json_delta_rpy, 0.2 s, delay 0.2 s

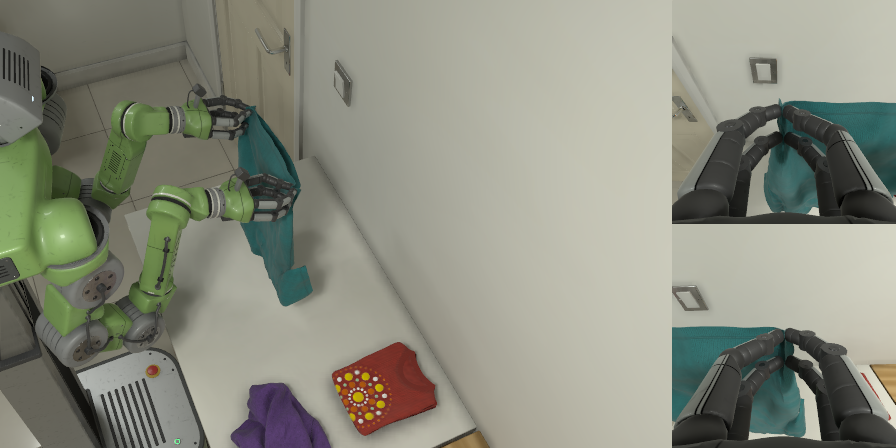R 508 -126 465, 95 0 -31, 0 -100 0, 0, tips 18 -7 147, 18 7 148, -18 8 148, -18 -8 147. L 508 125 465, 95 0 -31, 0 -100 0, 0, tips 18 5 147, 18 -10 147, -18 -9 148, -18 7 147. Base. Camera 134 -1037 1658, 29 53 -79, 90 -43 5

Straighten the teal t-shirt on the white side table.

{"right": {"position": {"x": -0.5, "y": 0.0, "z": 0.2}}}
